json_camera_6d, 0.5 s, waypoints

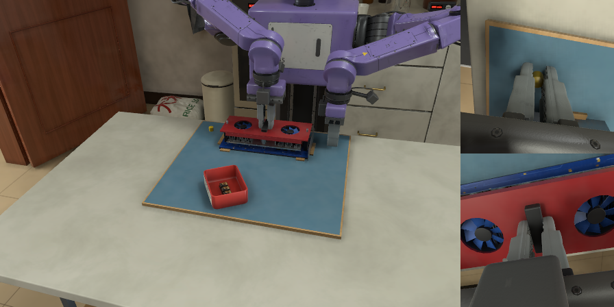R 100 -84 1100, 5 84 55, -96 -12 27, 15. L 288 -38 1117, 4 84 54, -30 53 -79, 13. Base. Camera 610, -5 -84 -54
{"right": {"position": [0.100, -0.084, 1.100], "rotation": [-0.292, 0.534, -0.793, -0.955, -0.121, 0.270], "gripper": 0.015}, "left": {"position": [0.288, -0.038, 1.117], "rotation": [0.954, 0.127, -0.272, -0.297, 0.529, -0.795], "gripper": 0.013}, "base": [0.000, 0.000, 0.000]}

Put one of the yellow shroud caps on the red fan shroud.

{"right": {"position": [0.100, -0.084, 1.100], "rotation": [-0.293, 0.534, -0.793, -0.955, -0.122, 0.271], "gripper": 0.027}, "left": {"position": [0.288, -0.038, 1.117], "rotation": [0.954, 0.127, -0.272, -0.297, 0.529, -0.795], "gripper": 0.000}, "base": [0.000, 0.000, 0.000]}
